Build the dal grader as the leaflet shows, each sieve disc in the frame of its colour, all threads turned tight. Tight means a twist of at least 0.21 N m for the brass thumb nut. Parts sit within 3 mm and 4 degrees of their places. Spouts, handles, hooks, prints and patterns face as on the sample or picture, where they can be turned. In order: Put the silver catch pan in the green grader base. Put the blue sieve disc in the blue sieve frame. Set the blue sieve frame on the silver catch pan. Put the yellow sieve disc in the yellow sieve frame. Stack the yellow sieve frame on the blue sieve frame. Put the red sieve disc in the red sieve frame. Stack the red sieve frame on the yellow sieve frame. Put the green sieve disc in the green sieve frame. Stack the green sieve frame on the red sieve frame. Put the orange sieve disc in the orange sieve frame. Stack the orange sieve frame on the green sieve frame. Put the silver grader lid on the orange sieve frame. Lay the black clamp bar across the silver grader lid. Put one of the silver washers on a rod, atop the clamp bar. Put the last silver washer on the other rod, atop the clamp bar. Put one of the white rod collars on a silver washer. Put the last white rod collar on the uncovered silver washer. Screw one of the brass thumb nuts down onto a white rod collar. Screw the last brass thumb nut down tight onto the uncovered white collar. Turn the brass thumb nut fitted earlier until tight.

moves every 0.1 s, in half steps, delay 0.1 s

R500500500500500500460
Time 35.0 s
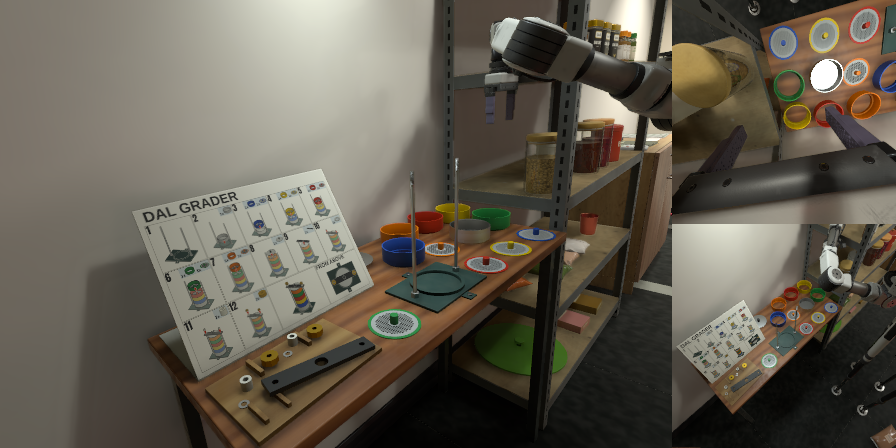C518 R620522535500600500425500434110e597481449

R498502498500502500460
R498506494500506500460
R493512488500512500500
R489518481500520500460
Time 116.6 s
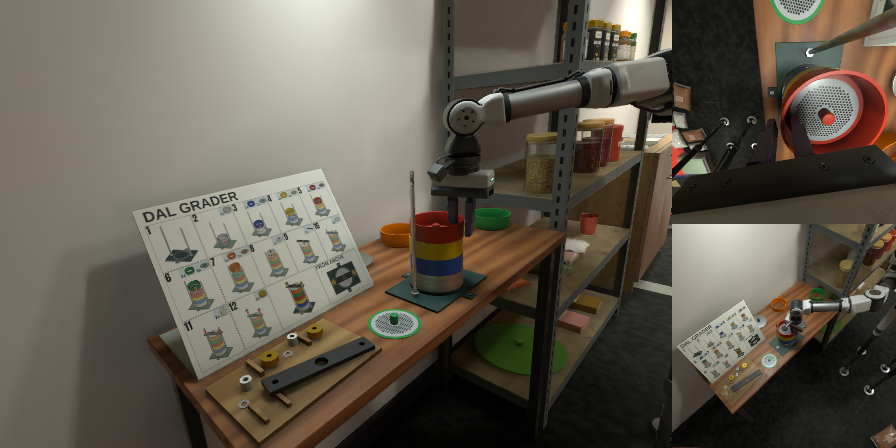C518 R559569436500600500419500559019e649501431

R500472500
R500448500e502470506
R500428502e501460510
R500406502e499454514
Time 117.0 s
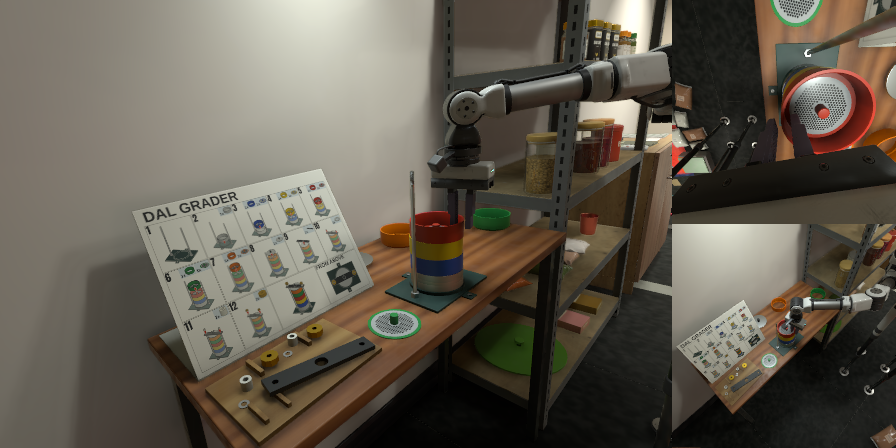C518 R559561436500600500419500559019e650495432

R500394500
R500390500
R500394500
R500404502e492460529
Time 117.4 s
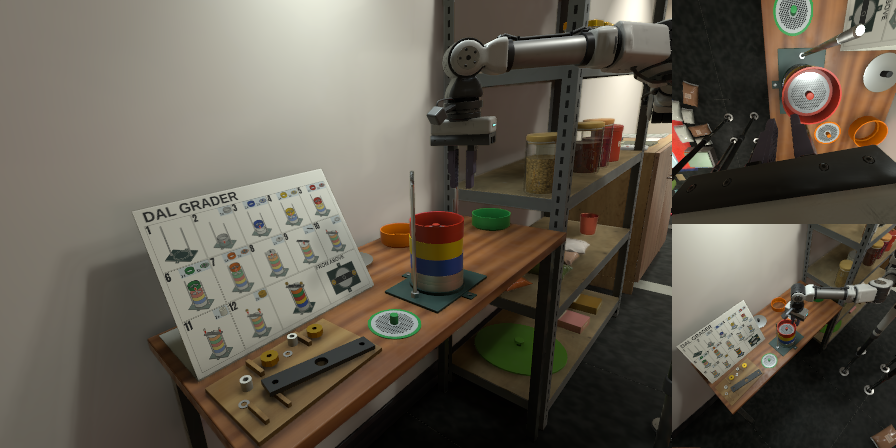C518 R559538436500600500420500559019e649486436

R500418502e490464529
R500440500
R500464500
R500484500
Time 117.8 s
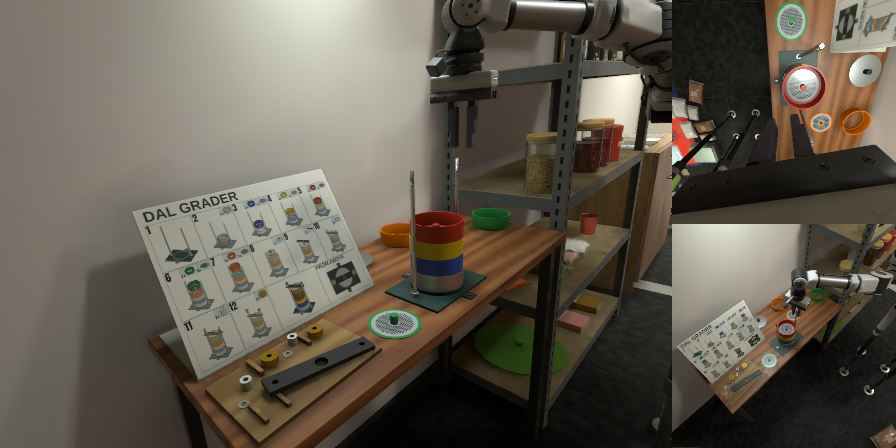C518 R559522436500600500420500559019e648481441

hold
hold
hold
hold
Re496510496
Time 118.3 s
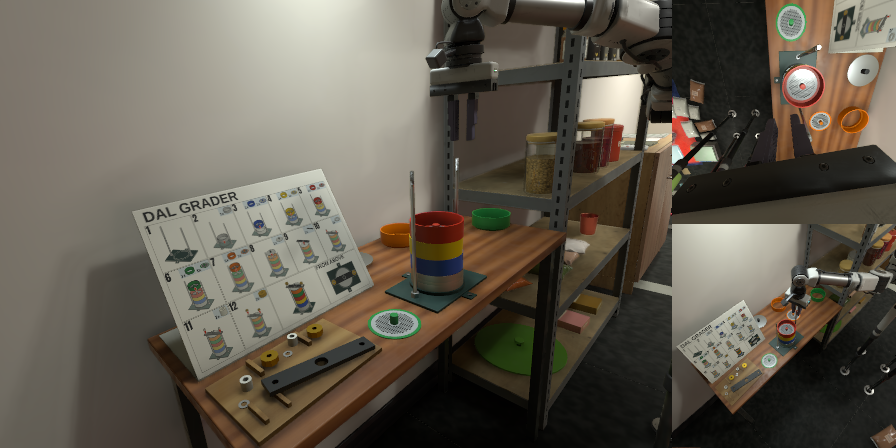C518 R559521436500600500420500559019e648480441

Re493522492
Re493524492
Re493526492
hold
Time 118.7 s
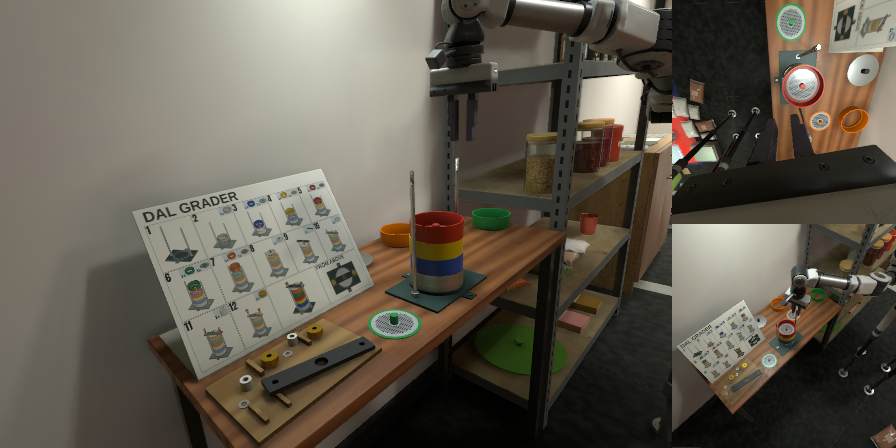C518 R559521436500600500420500559019e646485440

hold
hold
B500502502
B500509506
B501518512
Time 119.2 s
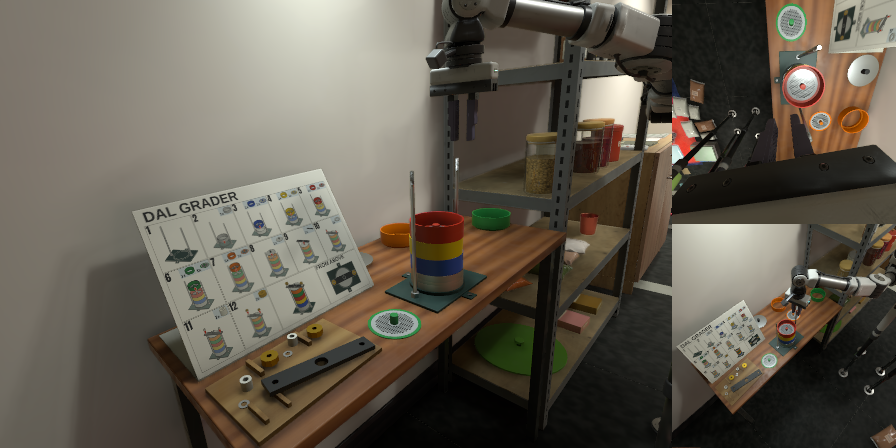C518 R559521435500600500419500559019e645486438

R498504496 B501526519
B502532524
B502535526
B501536526
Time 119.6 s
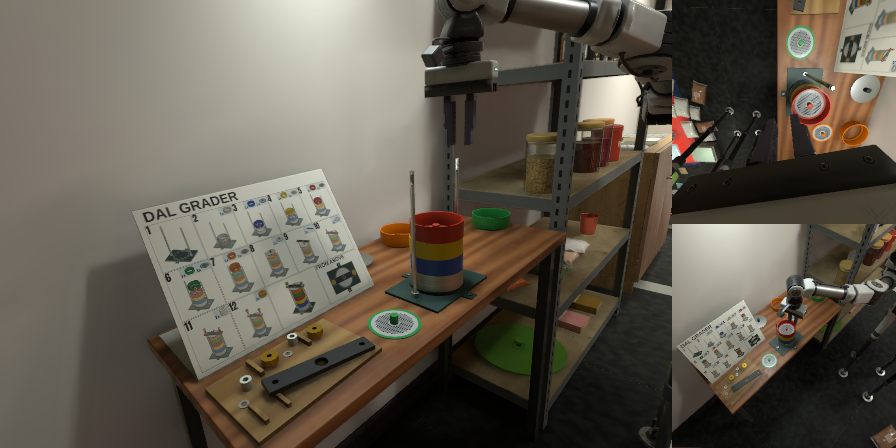C518 R551521415500600500416500554019e636486423

B501534525
B501529522
B501522517
B501514510
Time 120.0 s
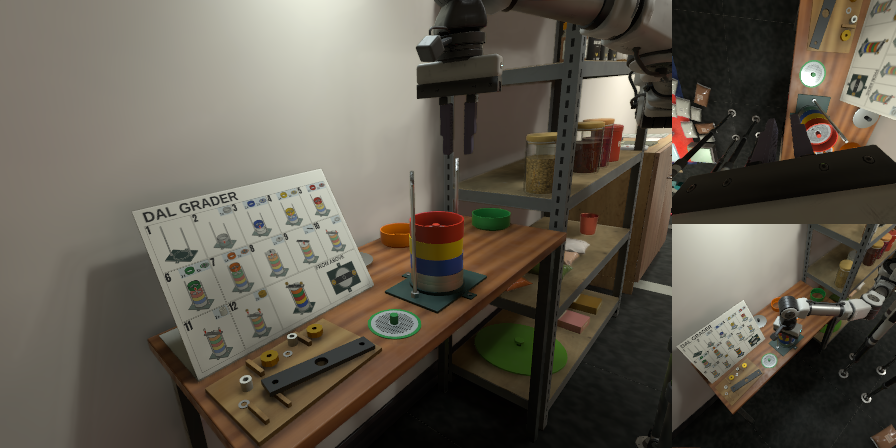C518 R543521392500600500412500548019e629486406

hold
hold
hold
hold
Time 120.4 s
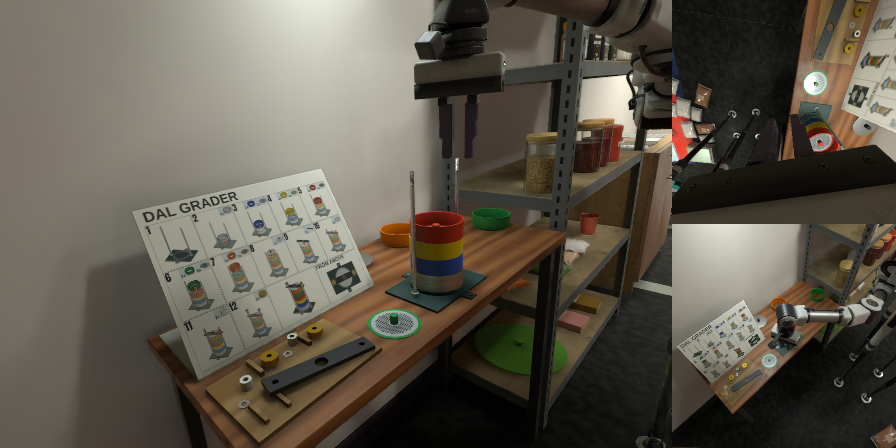C518 R542521389500600500412500547019e628486405

hold
hold
hold
R494508504500502500515
